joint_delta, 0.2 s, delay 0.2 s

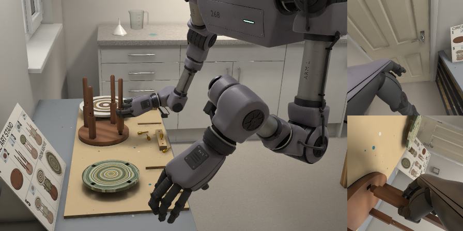R joints -46 28 57 42 59 -71, 44 -641 940, 46 -84 -27, 88 48 0, 16, tips 15 30 124, 22 61 126, 5 61 125, -12 43 56, -28 40 51. L joints 0 5 129 21 -97 8, 421 223 1147, -13 -25 -96, -99 13 10, 96, tips 15 12 123, 26 -105 124, 5 -106 125, -16 -106 122, -40 -102 103. Torso joints 784. Base. Camera 880 775 1629, -57 -72 -39, -79 61 3

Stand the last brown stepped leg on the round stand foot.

R546485423457523534485t505534485i498481493m500483492r500500500l500500500
